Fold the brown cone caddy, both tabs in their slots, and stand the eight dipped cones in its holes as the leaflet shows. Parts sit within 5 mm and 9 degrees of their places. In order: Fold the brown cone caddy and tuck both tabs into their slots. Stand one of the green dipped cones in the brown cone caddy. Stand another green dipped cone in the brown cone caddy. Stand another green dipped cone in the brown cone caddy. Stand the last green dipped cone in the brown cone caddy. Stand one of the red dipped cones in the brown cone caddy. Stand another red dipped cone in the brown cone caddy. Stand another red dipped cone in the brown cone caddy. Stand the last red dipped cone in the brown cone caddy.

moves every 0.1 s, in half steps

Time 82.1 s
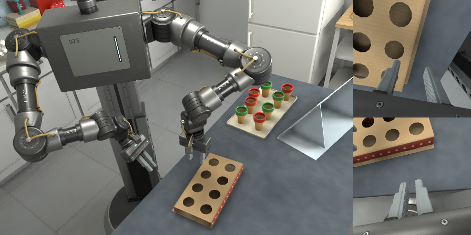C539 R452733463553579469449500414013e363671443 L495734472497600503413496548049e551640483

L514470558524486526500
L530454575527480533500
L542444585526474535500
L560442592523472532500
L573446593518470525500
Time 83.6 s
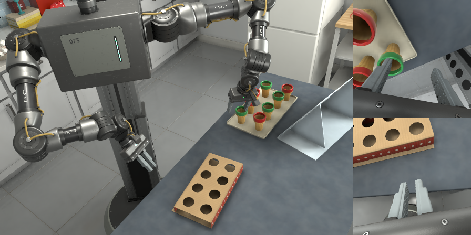C539 R452733463553579469449500414013e363671443 L545730541483596524403489477068e568620566

L531520561508492482500
L520512539505496487500
L508504519
L501500506502500498500
hold
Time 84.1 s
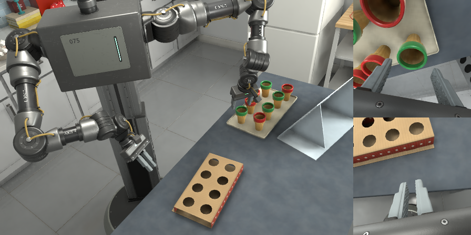C539 R452733463553579469449500414013e363671443 L550733551492596528404500473068e567619568

hold
L504508501
L507518505
L507534503
L504546501
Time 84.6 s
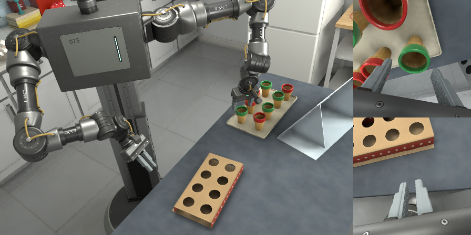C539 R452733463553579469449500414013e363671443 L551737551492596528404500473068e568620565

L502544500
L500530500
L498514498
hold
hold
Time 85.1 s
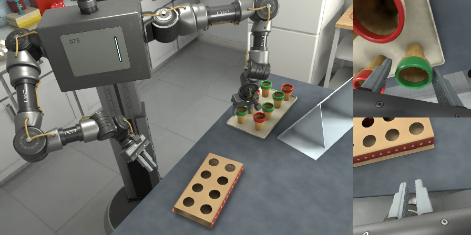C539 R452733463553579469449500414013e363671443 L551744551492596528404500473068e570623559

hold
hold
L500500500500500500485
hold
hold
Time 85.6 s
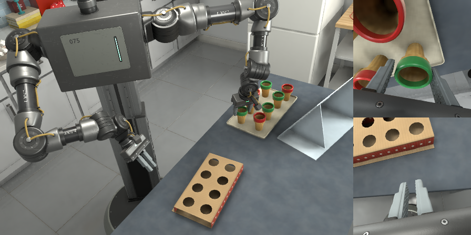C539 R452733463553579469449500414013e363671443 L551744551492596528404500473054e570623559

hold
hold
hold
L500482500
L500458500
L498424500
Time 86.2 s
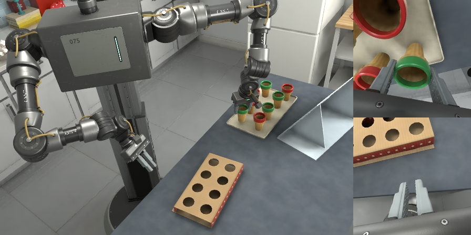C539 R453733463553579469449500414013e363671443 L551740551492596528404500473054e569621562

L491398498
L465398487
L437414472
L423452436
L424482402
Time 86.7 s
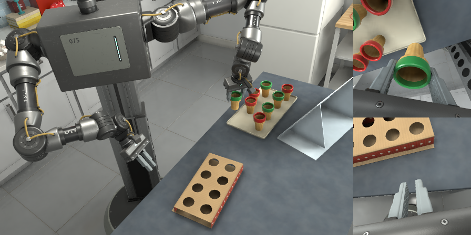C539 R452733464553579468449500414013e363671443 L541719545493596527404500473054e567616569

L431500378
L438502370
L442500369
L440498372e496542344
L441500373e484520344
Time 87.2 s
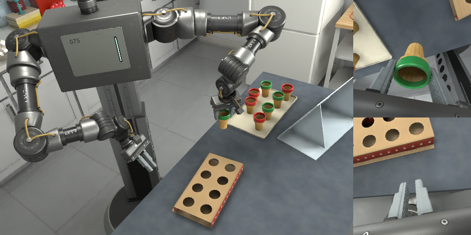C539 R453733463553579469449500414013e363671443 L525719513492596528404500473054e571630531

L444500371e471492341
L444500371e456476342
L445498373e446462352
L441498375e439470366
L439498376e432482381
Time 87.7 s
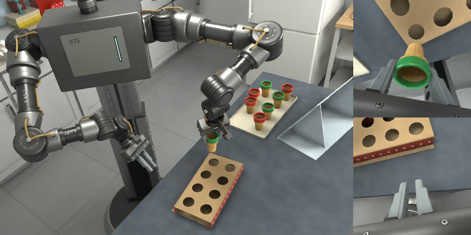C539 R452733463553579469449500414013e363672444 L510719480492596528404500473054e559624492

L437500376
L440508380
L448536397
L458560419
L476564452
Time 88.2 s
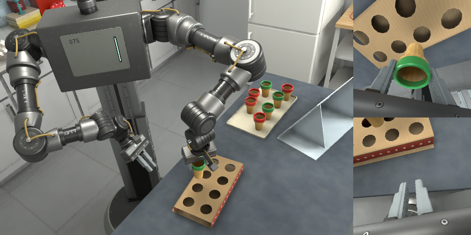C539 R452733463553579469449500414013e363672444 L495725453492596529404500473054e540628469

L490552482
L500530500
hold
hold
hold
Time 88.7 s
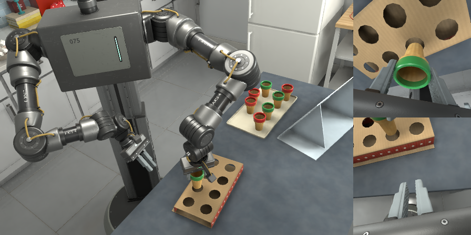C539 R453733463553579469449500414013e363672444 L494732450492596528404500473054e537633466

hold
L500506500
L500516500
L500528500e488512490
L498538500500502500500
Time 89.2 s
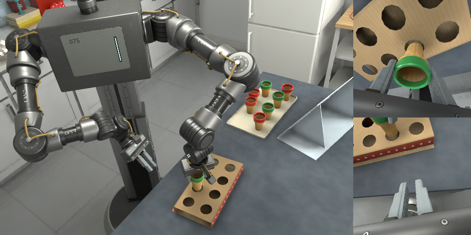C539 R452733463553579469449500414013e363672444 L494735450492596528404500473054e536635466

L498542500
L500542500
L500534500
L500522502
L500510500
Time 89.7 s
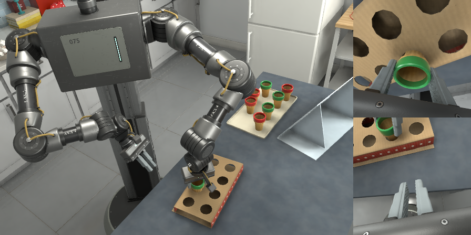C539 R452733463553579469449500414013e363672444 L494744450492596528403500474054e533640465

L500504500
hold
hold
L500500500500500500515
hold
hold
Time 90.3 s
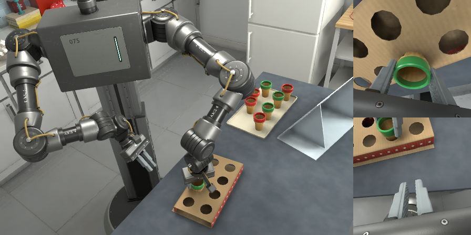C539 R452733463553579469449500414013e363672444 L494745450492596528403500474056e533641465

hold
hold
hold
L500490500
L500472500
L504444507
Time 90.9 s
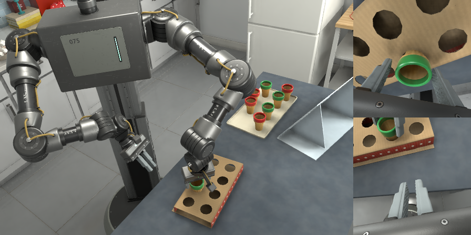C539 R452733463553579469449500414013e363672444 L494742450492596528403500474069e534639465

L514416519
L536418546e558440543
L564452579
L585484605
L593498611
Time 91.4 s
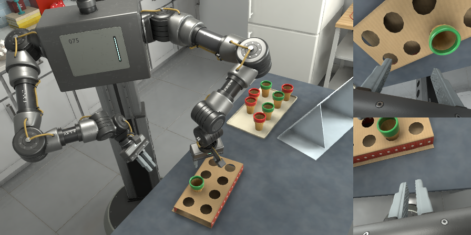C539 R452733463553579469449500414013e363671444 L506728464493596528403500474069e550629479

L592500609
L591500610
L589500610
L586498609
L591500612
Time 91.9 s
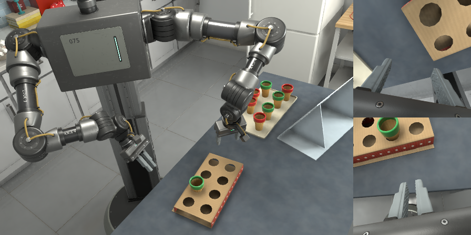C539 R452733463553579469449500414013e363671444 L529728492492596528403500474069e567628511

L591500612
L591500610
L591500610
L591500610
L588500608
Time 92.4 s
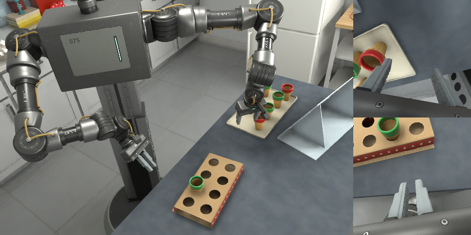C539 R452733463553579469449500414013e363671444 L553728520492596528403499474069e571626547

L588500608
L591500610
L588502606
L582506599
L563516577
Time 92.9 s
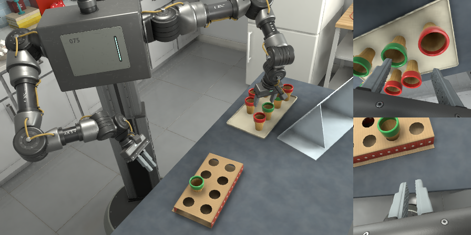C539 R452733463553579469449500414013e363671444 L576729548492596528403499474069e566622570

L538528543
L515530515
hold
hold
hold
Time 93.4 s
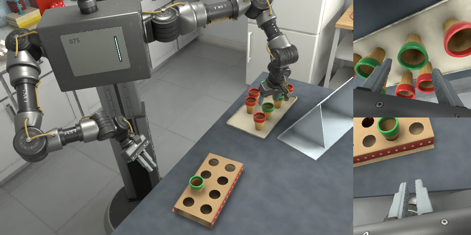C539 R453733463553579469449500414013e363671444 L581734553492596528403500474069e567622570

hold
L502508502
L506520501
L506536499
L504546499e515508456
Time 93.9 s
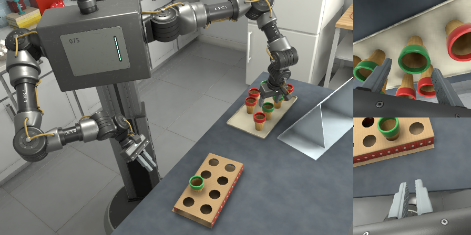C539 R452733463553579469449500414013e363671444 L582737554492596528403500474069e567623567

L500542500e513504454
L498528502
L498514500
hold
hold
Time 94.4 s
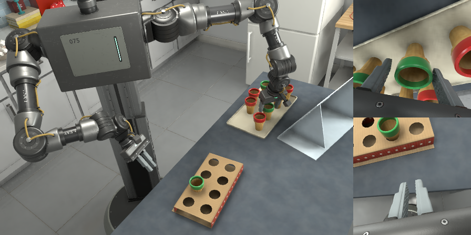C539 R452733463553579469449500414013e363672444 L582744554492596528403500474069e569624560

hold
hold
L500498500500500500485
hold
hold
hold
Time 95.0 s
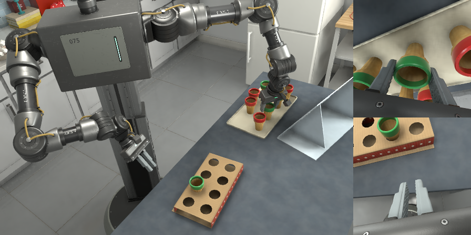C539 R452733463553579469449500414013e363672444 L582744554492596528403500474054e569624560

hold
hold
hold
hold
L500500500500500500503
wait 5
L498500500500500500496
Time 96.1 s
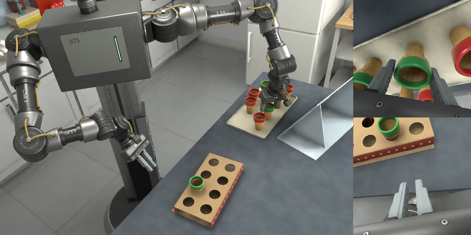C539 R452733463553579469449500414013e363672444 L582744554492596528403500474057e569624560

hold
hold
hold
hold
hold
L500482500
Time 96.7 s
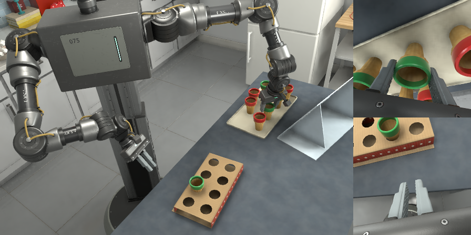C539 R452733463553579469449500414013e363672444 L582744554492596528403500474053e569624560

L500460500e496478528
L496426499e486464548
L485400499
L454396493
L417416487
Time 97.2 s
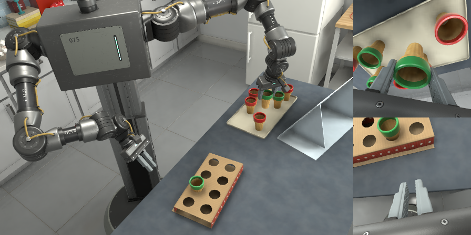C539 R452733463553579469449500414013e363671444 L576723553493596528403500474053e565616573

L389450476e489474517
L373480468
L371498451
L378500434
L389502417
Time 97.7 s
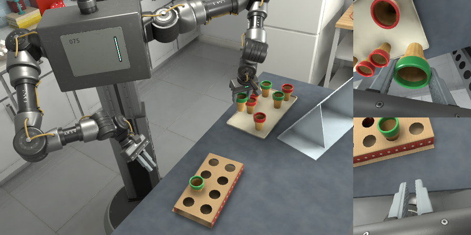C539 R452733463553579469449500414013e363672444 L548719543493596528403501474053e567615569

L404500404
L417500389
L427500378
L436502372e503550348
L446502370e490526347
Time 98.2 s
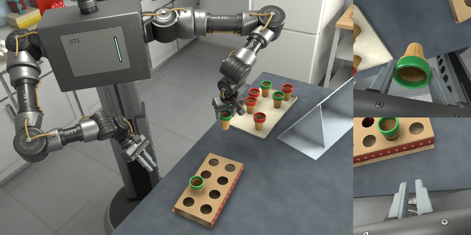C539 R453733463553579469449500414013e363672444 L527719512492596528403500474053e571629535

L454500369e478504347
L458498370e470478355
L464498369e458462360
L470498365e450458369
L472500365e445476383
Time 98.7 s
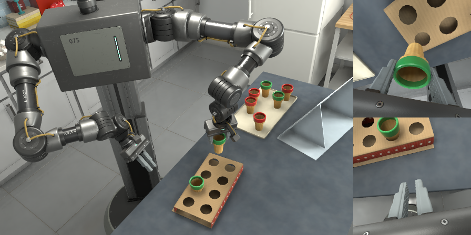C539 R452733463553579469449500414013e363672444 L517719478492596529403500474053e562624497

L474500365e441488394
L474500366e435494403
L476508368
L479534388
L484562413
